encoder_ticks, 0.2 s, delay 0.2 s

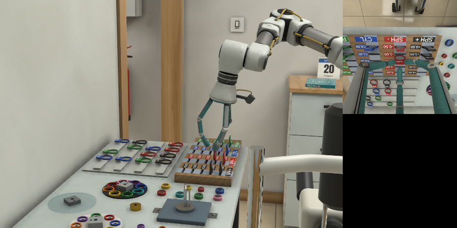R joints 117 41 -109 131 89 -75 25, 517 -90 83, 19 1 -98, 43 90 10, 22, tips 0 -19 199, 16 10 199, -12 6 198. Torso joints 292. Base. Camera 244 1353 542, 26 -93 -24, -96 -27 0
3380,2515,805,3539,3055,1195,2334,22,0,-19,199,16,10,199,-12,6,198,292,0,0,2048

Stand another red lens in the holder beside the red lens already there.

3376,2514,804,3537,3054,1198,2325,7,0,-16,198,12,4,198,-12,6,198,292,0,0,2048
